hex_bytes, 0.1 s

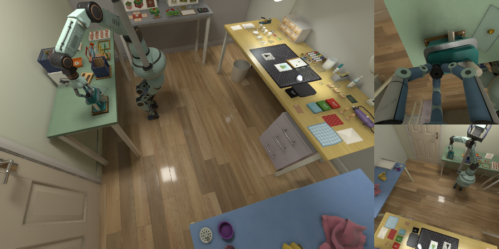R -657 764 688, 0 100 -1, 45 1 89, 22, tips 0 -19 146, 16 9 146, -17 10 146. Base. Camera 1760, 1 86 51, 100 -1 0

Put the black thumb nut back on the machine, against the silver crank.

7FD7FF8068067FF88CF408008327E77C77E87D583E7DB7E6800800800
